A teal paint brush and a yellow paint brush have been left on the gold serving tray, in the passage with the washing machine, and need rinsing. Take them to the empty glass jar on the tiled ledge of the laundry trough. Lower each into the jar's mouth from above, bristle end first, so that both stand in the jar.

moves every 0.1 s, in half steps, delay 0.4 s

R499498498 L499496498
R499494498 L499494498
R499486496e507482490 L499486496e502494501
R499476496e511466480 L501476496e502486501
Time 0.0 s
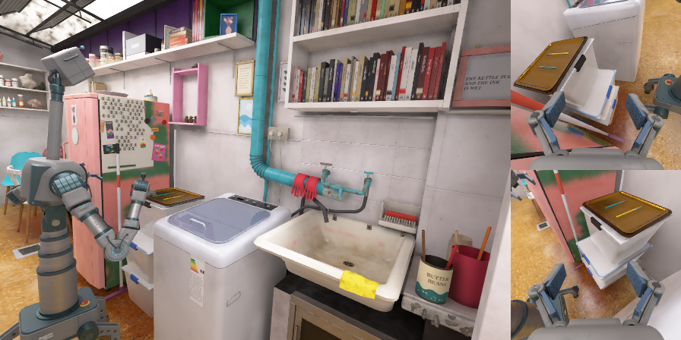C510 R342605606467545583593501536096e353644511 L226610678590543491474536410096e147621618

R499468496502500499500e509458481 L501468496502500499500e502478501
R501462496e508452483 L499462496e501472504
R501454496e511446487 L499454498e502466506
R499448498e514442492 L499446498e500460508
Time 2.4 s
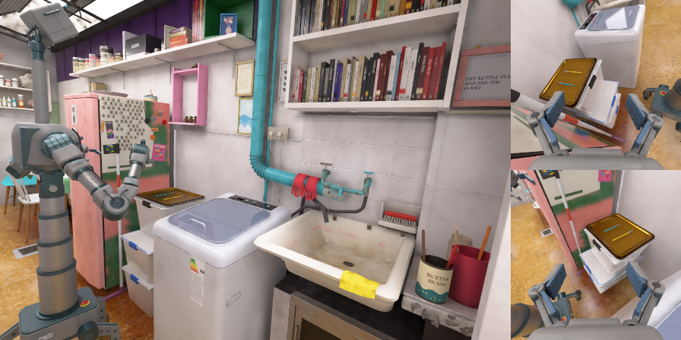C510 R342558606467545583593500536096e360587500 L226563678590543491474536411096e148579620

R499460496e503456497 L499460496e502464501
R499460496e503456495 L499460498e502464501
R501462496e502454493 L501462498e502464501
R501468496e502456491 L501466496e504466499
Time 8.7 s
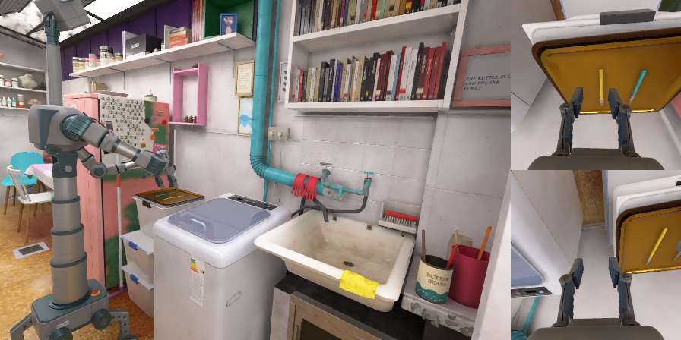C510 R365599670524593526426500567043e370551579 L327612709524593526425500566043e248580650

hold
hold
hold
hold
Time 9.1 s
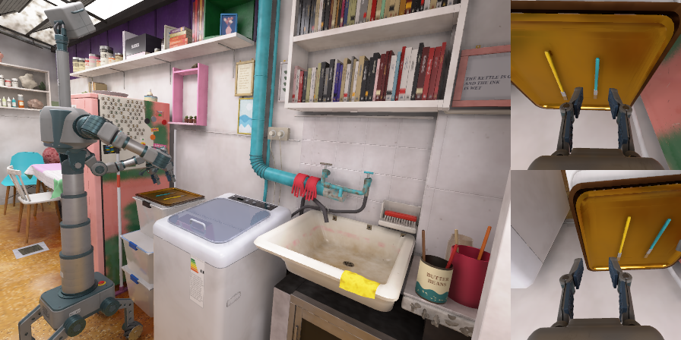C510 R354598693523593528421501561043e369551599 L313612728523593528421502561043e241579662

hold
hold
hold
hold
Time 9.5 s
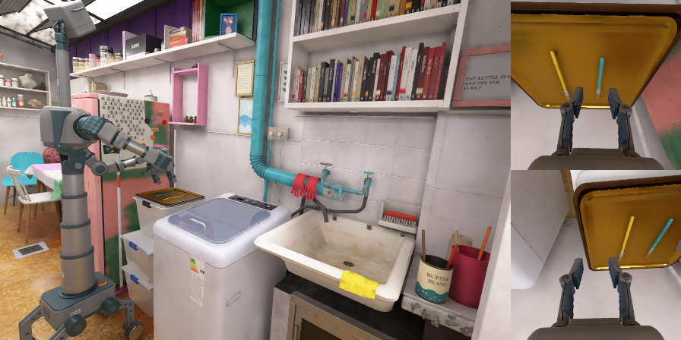C510 R358598690522593529421500561043e370551599 L317611725522593529421500561043e242579661

hold
R500512500 L500512500 B500500500
R498530501 L499528502500502500500
R497550503500502500500 L495550504
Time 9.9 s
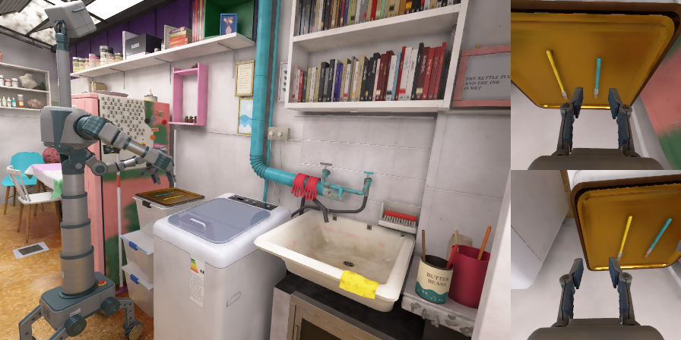C510 R356598691522593528421500561043e369551600 L315612726522593528420500561043e241579662

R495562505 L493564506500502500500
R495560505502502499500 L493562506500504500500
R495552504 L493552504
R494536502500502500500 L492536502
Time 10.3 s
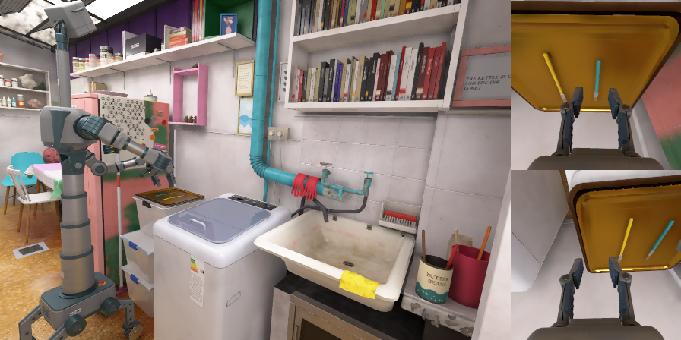C510 R356605692522593528421500561043e367553600 L315618727522593528421500561043e240580662

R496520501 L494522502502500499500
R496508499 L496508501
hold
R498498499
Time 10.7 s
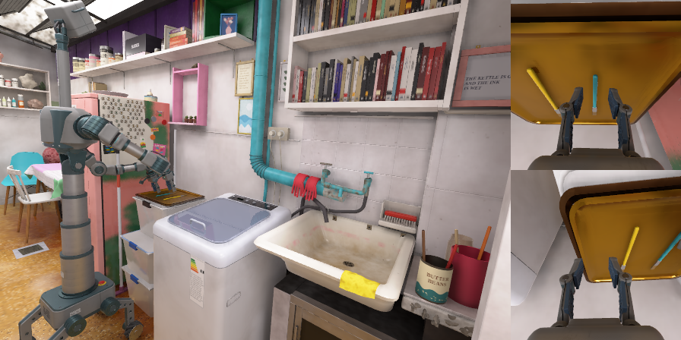C510 R356617693522593528422500563043e364557601 L314631728522594527422500563043e240580662

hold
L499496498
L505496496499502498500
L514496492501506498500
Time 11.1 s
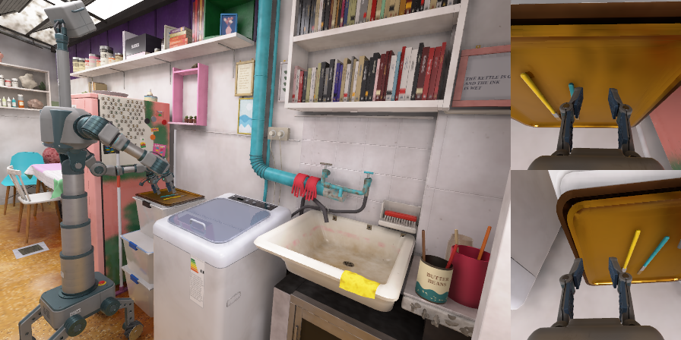C510 R356619693523593528422500563043e364558601 L314632729522593528422500563043e239580662

L525496487502510499500
L535496484500512500500
L535498484500512500500
L529496486500510500500
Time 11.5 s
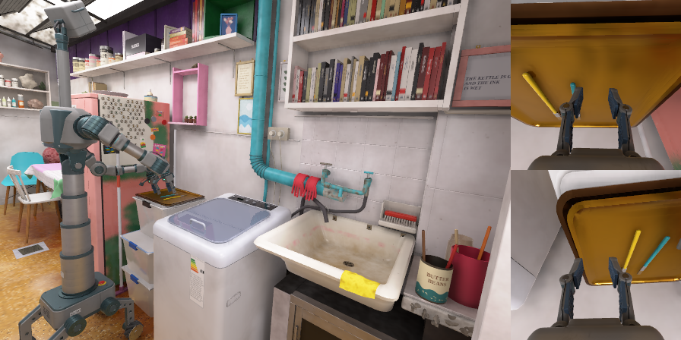C510 R356619693523593528422500563043e364558601 L316632728524593528423500564043e240580662

L518496489500508500500
L510496493499506498500
L503496495
hold
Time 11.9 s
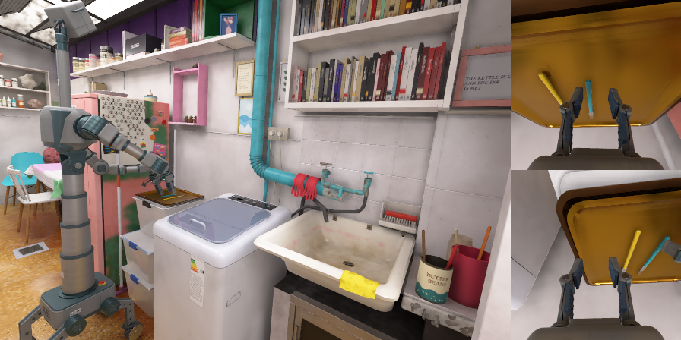C510 R356619693523593528422500563043e364558601 L324632725525593526429499570043e245577662

hold
hold
L496496499500494500500
L495494497500490500500
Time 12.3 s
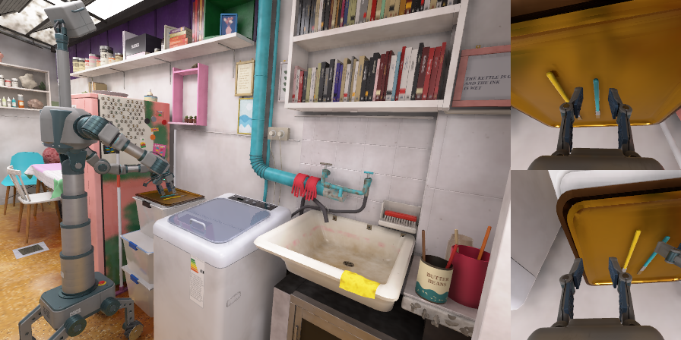C510 R356619693523593528422500563043e364558601 L325632724526593525431500572043e246576662

L495492495500490500500
L493494498500492500500
hold
L498496499
hold
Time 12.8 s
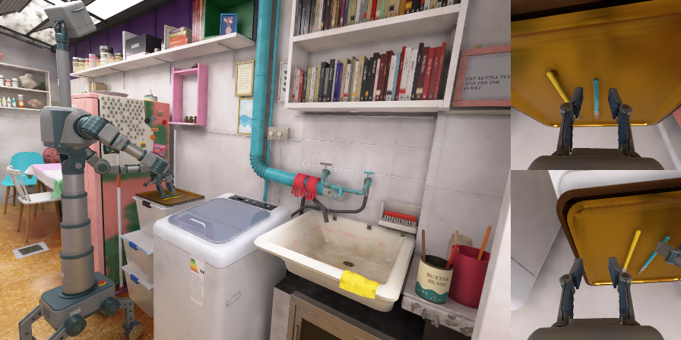C510 R356619693523593528422500563043e364558601 L325632724525593526428500569043e246577662

hold
hold
L496500499
L496504499
L496506499
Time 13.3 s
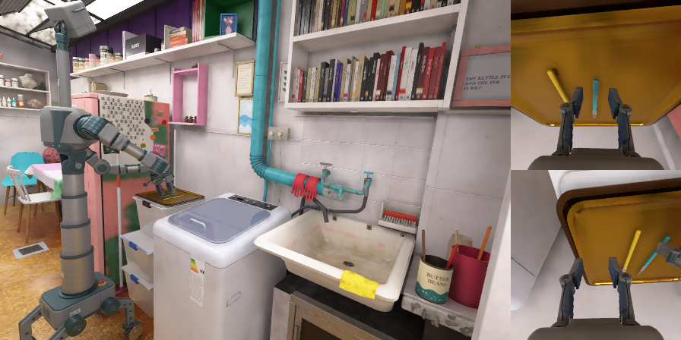C510 R356619693523593528422500563043e364558601 L325632723524593527426500567043e246577661

L498506499
L498506499
L498506499
L498506499
L497506497
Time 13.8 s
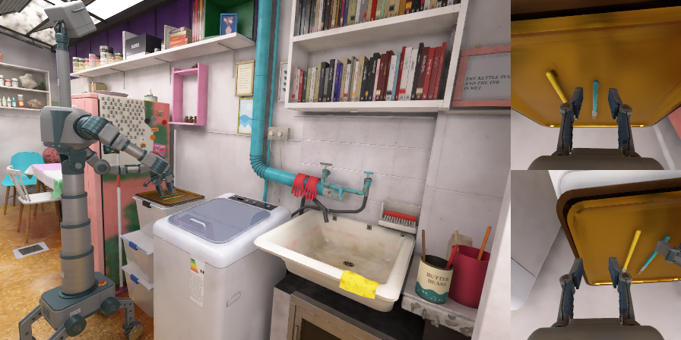C510 R356619693523593528422500563043e364558601 L325633723524593527426500567043e246577661

L497506497
L496506499
L496506499
L496506499
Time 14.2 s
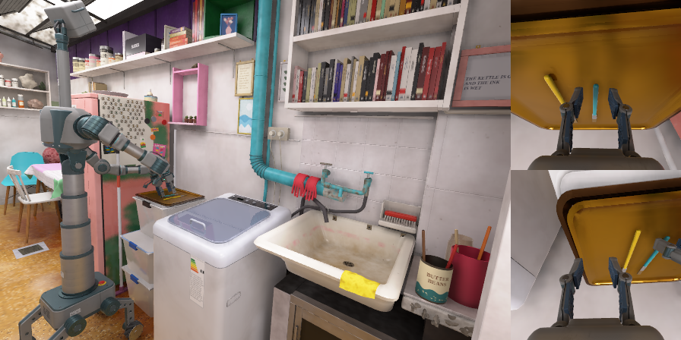C510 R356619693523593528422500563043e364558601 L325635723524593527426500567043e246577661

L498496499
L498496499500500500497
L498496501500500500496
hold
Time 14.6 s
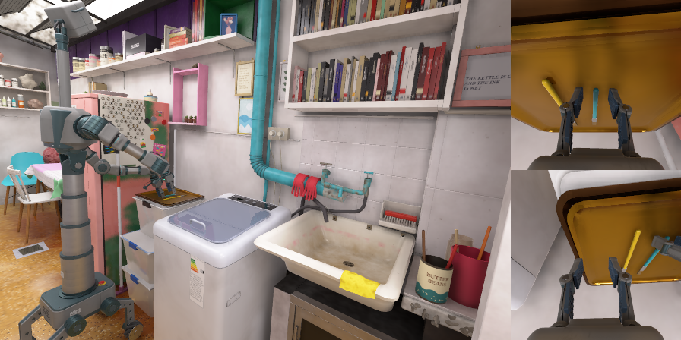C510 R356619693523593528422500563043e364558601 L325637723525593527426500567043e247576661

hold
hold
L496498499500500500485
L498496499
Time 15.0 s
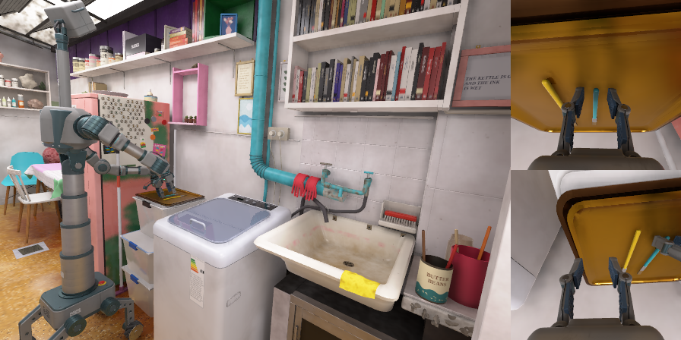C510 R356619693523593528422500563043e364558601 L325637723524593527426500567039e247576661

hold
hold
L496496499500500500476
hold
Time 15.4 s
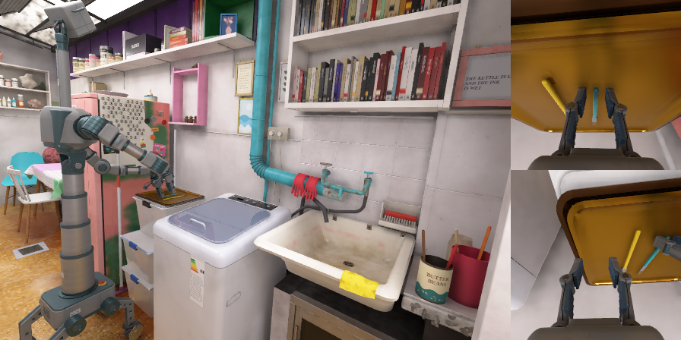C510 R356619693523593528422500563043e364558601 L325637723524593527426500567024e247576662

hold
hold
L498496499
R491500505 L496484499
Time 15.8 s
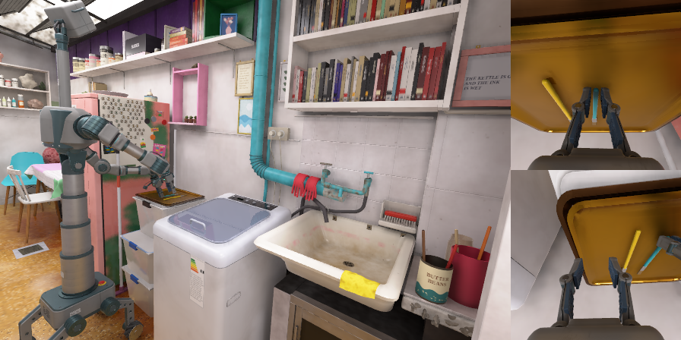C510 R356619693523593528422500563043e364558601 L325637723524593527426500567009e247576661

R480504512 L490466501502498499500
R467512524 L471444508503496503500
R456520535500502500500 L448426515504496505500
R448524544 L428418518504494507500
R443524549500502500500 L412420519506490507500
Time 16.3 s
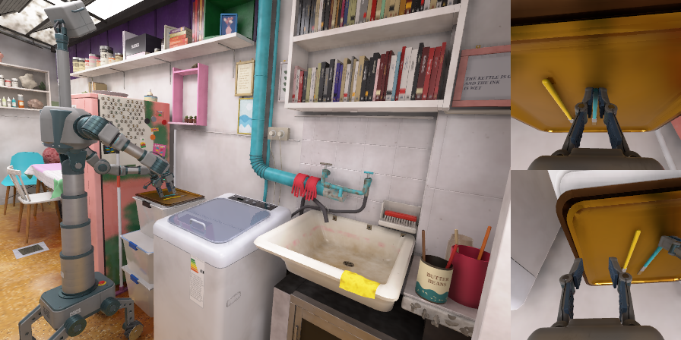C510 R355620694522593528422500563043e362558603 L325635723524593527426500567009e246577661

R450528543 L407420516504488505500
R461530532 L405420510500486500500
R476526517 L415428508499486496500
R487520506502500499500 L429440508498490494500
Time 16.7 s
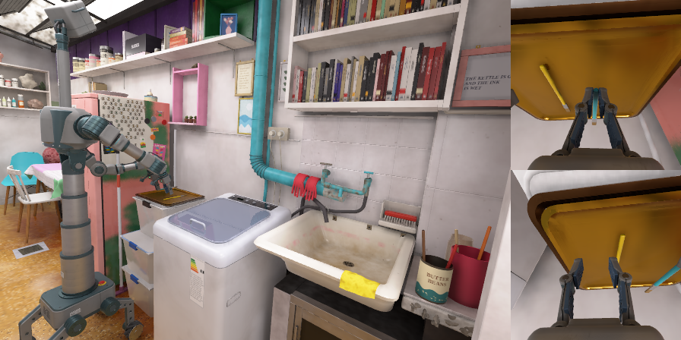C510 R345625702522594527423500564043e352560613 L313619726520593531423495564009e237582661

R496512499 L450456506498492492500
L466470503496494495500
L480484502
L494492500500500500500
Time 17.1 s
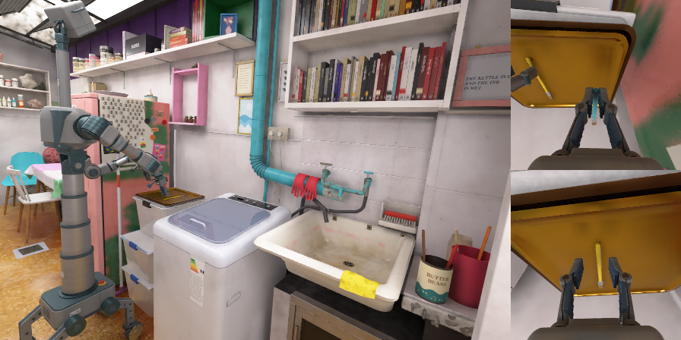C510 R338632709523594527423500564043e344562619 L293603729519592534417496556009e228586661

hold
hold
hold
hold
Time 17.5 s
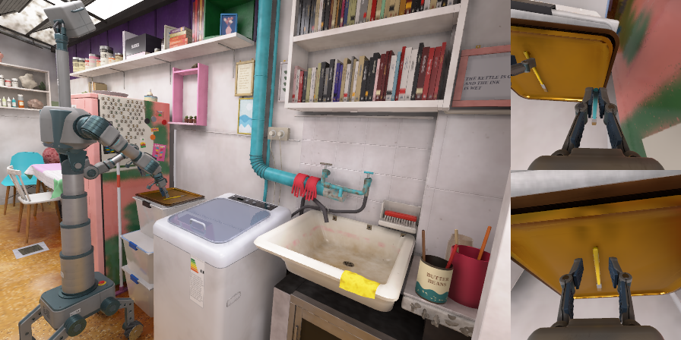C510 R338633709523593527423500564043e344562619 L286598730520592533416500554009e226586661

R501498498
R503498497 L501496496
R501496496
hold
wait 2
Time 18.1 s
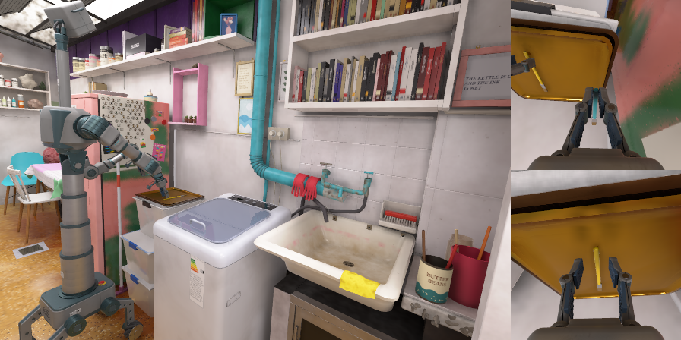C510 R338633709523593527423500564043e344562618 L287598730521592533416500554009e226586661

R499500498
R499502498
R499504498
R498506499
R498506501
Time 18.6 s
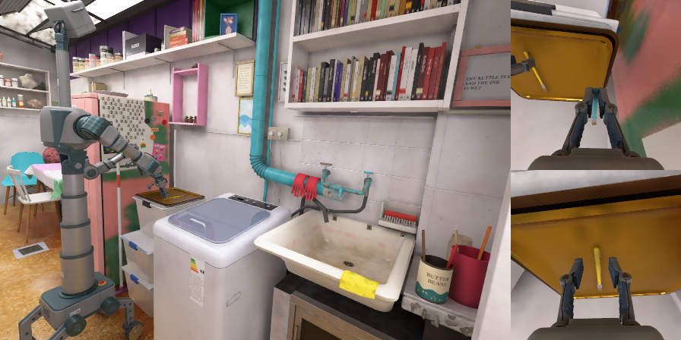C510 R338633709523593527423500564043e344562618 L287598729521592533416500554009e226586661

R498506501
R498506499
R498506499
R499504498
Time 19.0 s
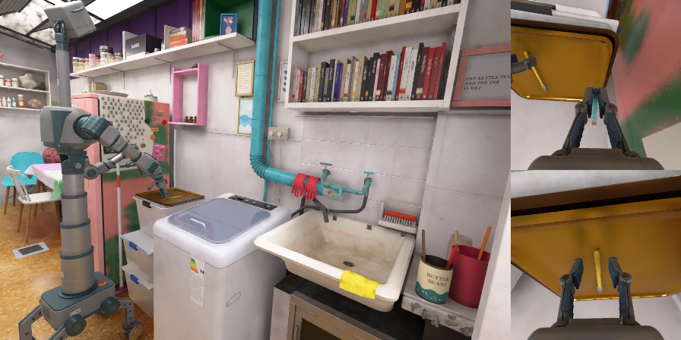C510 R338635709523593527423500564043e343562619 L287598729521592533416500554009e226586661

R501504498
R499506498
R499508496
R499496496500500500497
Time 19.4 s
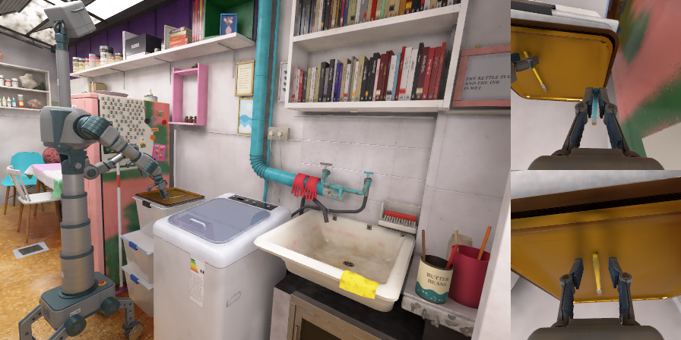C510 R338637710523593527423500564043e342563619 L287598730521592533416500554009e226586661

hold
hold
hold
hold
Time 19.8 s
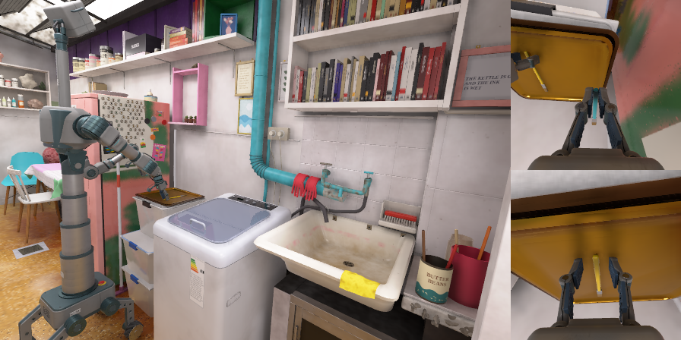C510 R338638709523593527423501564042e342563620 L287598729521592533416500554009e226586661

hold
R499496498500500500483
hold
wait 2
R499496498502500499490
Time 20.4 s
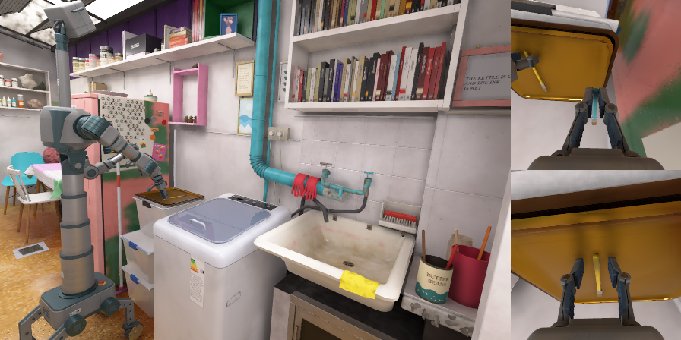C510 R338638709523593527423500564041e342563620 L287598729521592533416500554009e226586661

R499496498502500499490
R499498498500500500484
hold
hold
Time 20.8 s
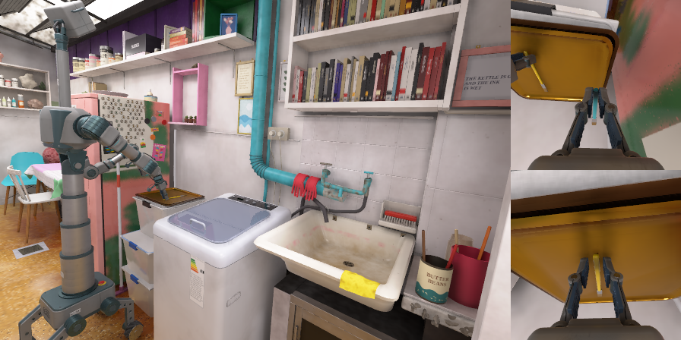C510 R338638709523593527423501564022e342563619 L287598729521592533416500554009e226586661

hold
R499490496
R498472494
R504448491500498500500
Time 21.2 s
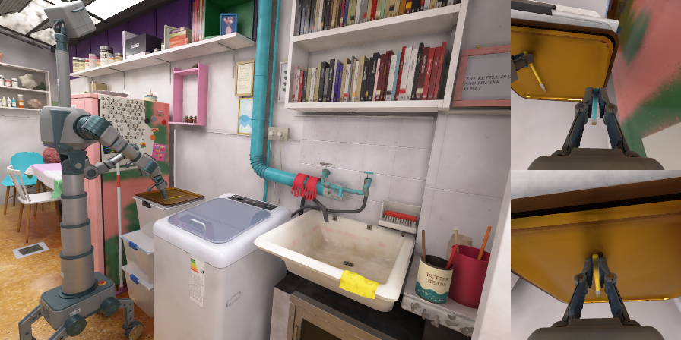C510 R338638710524593527423501564009e342563620 L287598729521592533416500554009e226586661

R507420479500496500500
R510400468500492500500
R513392457502490499500e564472461
R513396451502488499500e559472458
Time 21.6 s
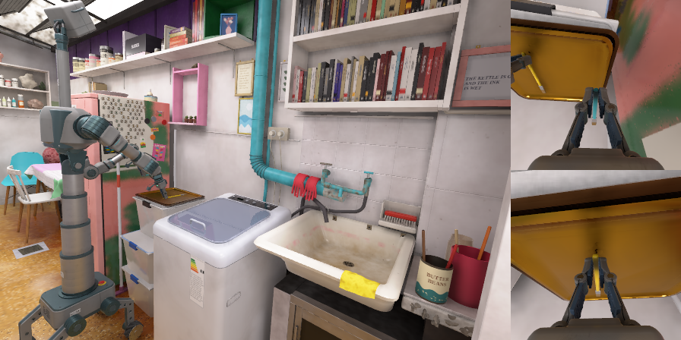C510 R338632709523593528423500564009e345561618 L287598730521592533416500554009e226586661

R510408456502490499500e548472465
R507426465501492498500
R504450476499494498500
R502468487499496498500
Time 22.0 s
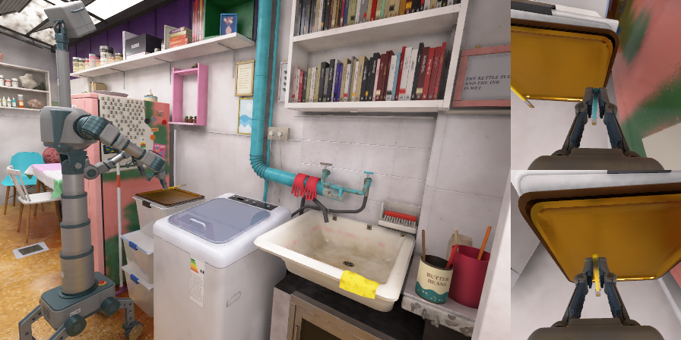C510 R340610700521592531418499558009e360555609 L287598730521592533416500554009e226586661

R502484493
R499494496
hold
hold
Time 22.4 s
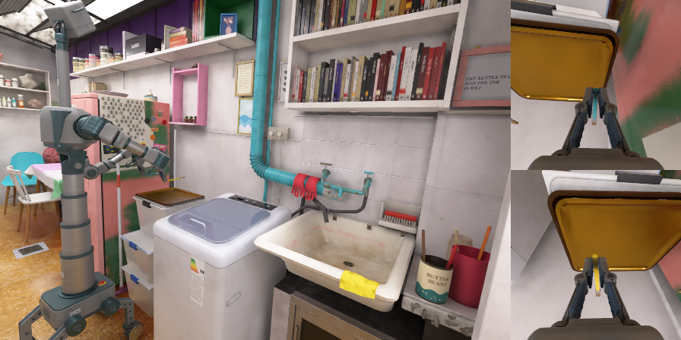C510 R342599695521592533416500554009e366551605 L287598729521592533416500554009e226586661

hold
hold
hold
R496496499
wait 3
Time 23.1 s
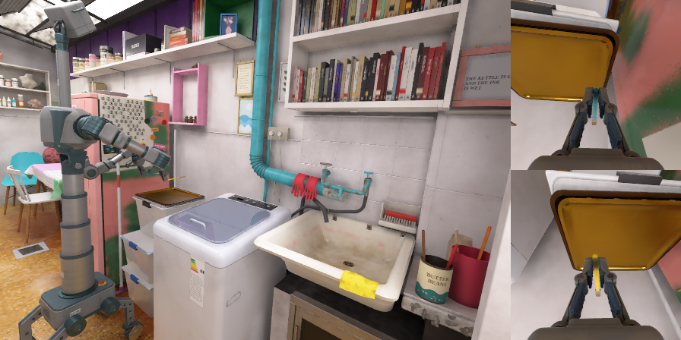C510 R342598695521592533416500554009e366551605 L287598729521592533416500554009e226586661

R499498498 B495498498
B484493494
B471486489
B461481485
B453477482
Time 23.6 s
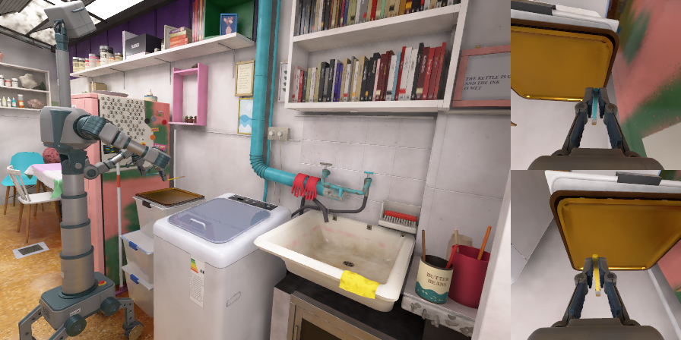C510 R341598695521592533416500554009e366551604 L287598729521592533416500554009e226586660

R505494488502500501500 B449476480
B450477481
B456481483
B466485486
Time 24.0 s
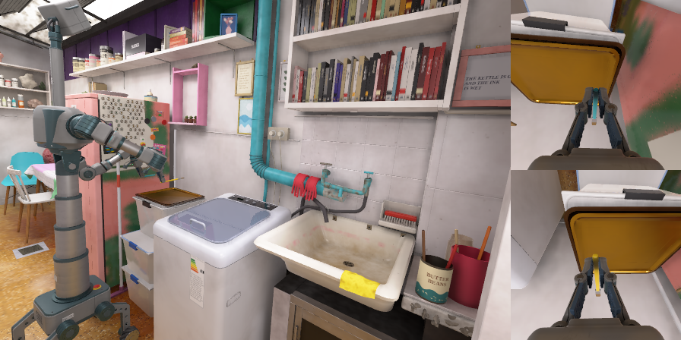C510 R342598677523592532418501557009e364551581 L289598713522592532418500557009e226586643

B478491491
R493500512
B499498500
B501494500
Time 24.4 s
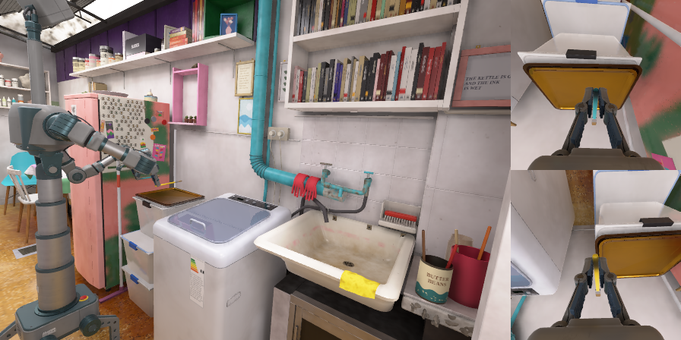C510 R345598647523592532421499561009e360551554 L294597686523592532421499561009e226586624

B501489500
B501485501
B500481501
B500477500
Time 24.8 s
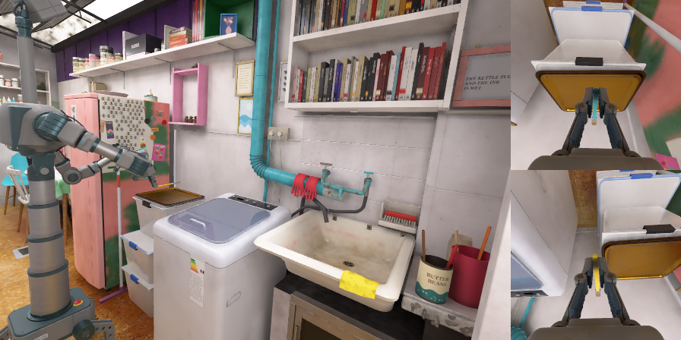C510 R345598643524592531422500562009e360551552 L294598684524592531422500562009e226586621

B500474500
R503498497 B500471501
B500468501
B500464501
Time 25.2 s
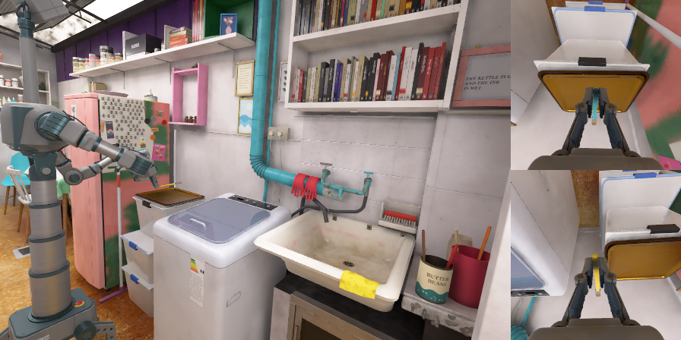C510 R350598639525592531422500562009e367551545 L299598679524592531422500562009e233586616

B500461501
B500457501
B500454501
B501451501
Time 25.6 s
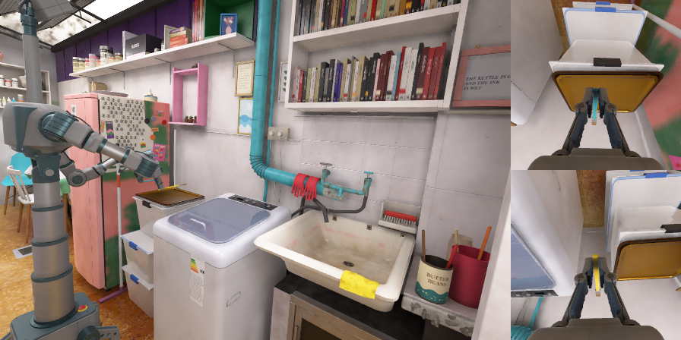C510 R361598631524592531421500562009e378551537 L310598671524592531422500562009e244586607

B501448501
B500444501
B500442501
B500440501
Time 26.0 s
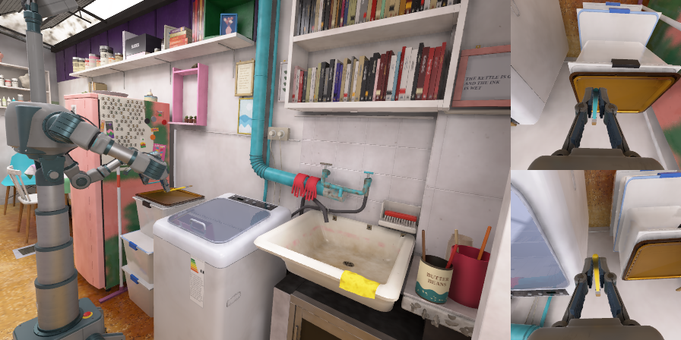C510 R376598619524592531421500562009e394551525 L324598659524592531421500562009e260586595

B500438501
B500435501
B500434501
B501432501
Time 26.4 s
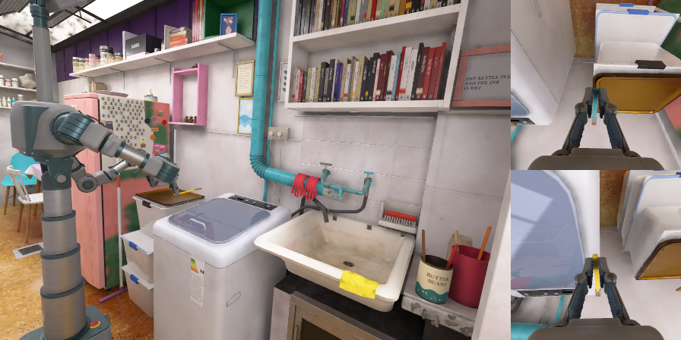C510 R395598604524592531421500561009e414551510 L344598644524592531421500561009e280586579

B501430501
B500429501
B500428501
B500427502
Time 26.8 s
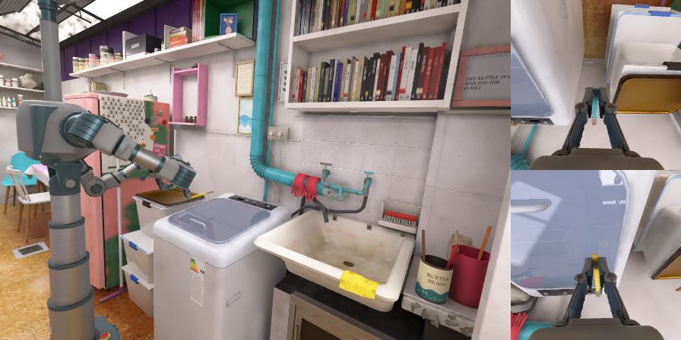C510 R418598587524592531421500561009e437551492 L366598626524592531421500561009e303586561

B500426502
B501426501
B501426501
B500425501
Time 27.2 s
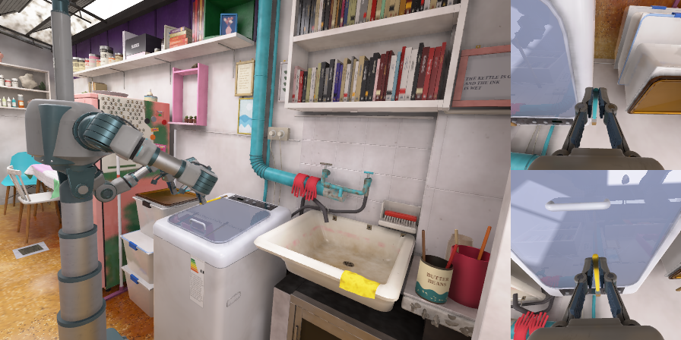C510 R443598568524592531421500561009e463551473 L391598607524592531421500561009e328586542

B500425502
B501426502
B500427501
B500427501
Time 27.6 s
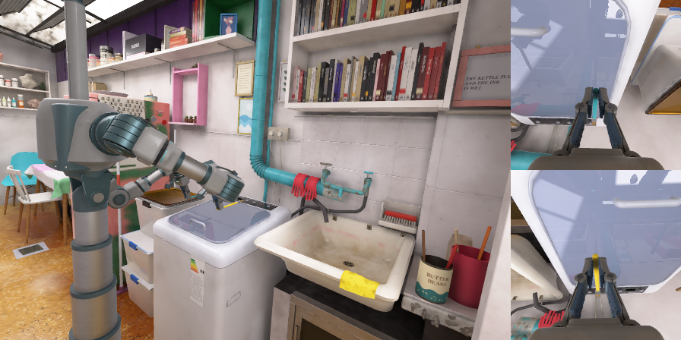C510 R469598548523592531420500561009e489551454 L417598587523592531420500561009e354586522

B500428501
B501429501
B501431501
B500432502
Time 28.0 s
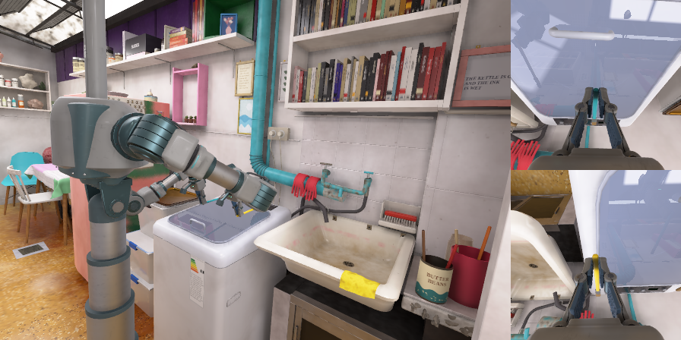C510 R495598529523592532420500560009e515551435 L443598568523592531420500560009e380586502

B500434502
B500436501
B500439501
B500441501
